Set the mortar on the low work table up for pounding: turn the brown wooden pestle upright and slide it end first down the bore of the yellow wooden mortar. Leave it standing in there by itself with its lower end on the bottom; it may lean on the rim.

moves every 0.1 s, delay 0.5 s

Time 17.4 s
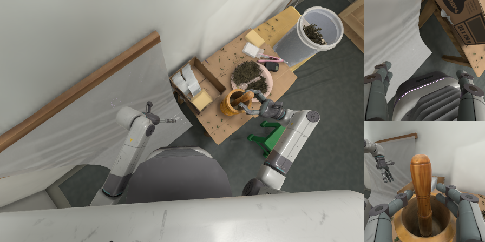C583 R583644294412511545546500589046t500468645i512531647m488531647e578619192 L477669271536593510593466484126t500575645i512426647m488426647e428615174

R529472484e525487488
R519479489e514493495
R508489495
hold
hold
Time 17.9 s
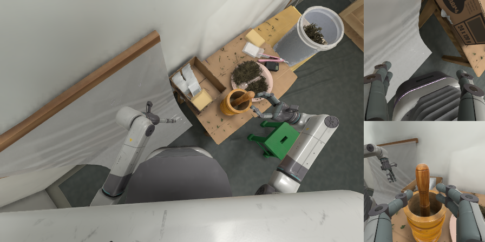C583 R595637288412511546546500589046t500468645i512531647m488531647e588615186 L477669271536593510593466484126t500575645i512426647m488426647e428615174

hold
hold
hold
hold
hold
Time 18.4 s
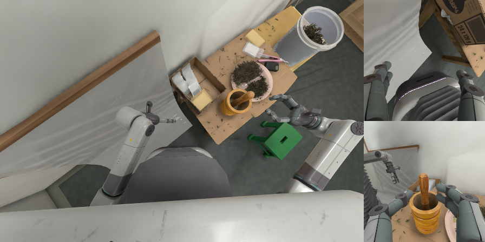C583 R604629283412511545546500589046t500468645i512531647m488531647e595611182 L477669271536593510593466484126t500575645i512426647m488426647e428615174

hold
hold
hold
hold
hold
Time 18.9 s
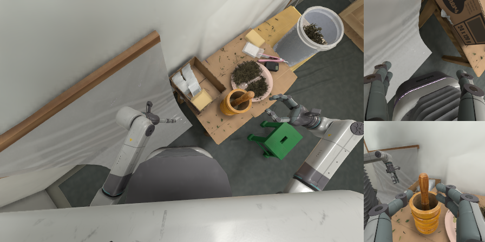C583 R604629283412511545546500589046t500468645i512531647m488531647e595611182 L477669271536593510593466484126t500575645i512426647m488426647e428615174

hold
hold
hold
hold
hold
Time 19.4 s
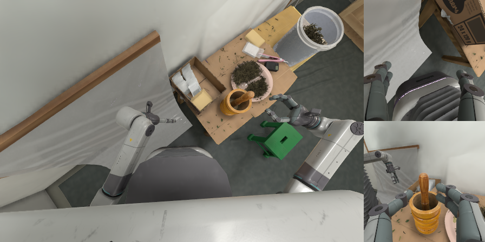C583 R604629284412511545546500589046t500468645i512531647m488531647e595611183 L477669271536593510593466484126t500575645i512426647m488426647e428615174

done
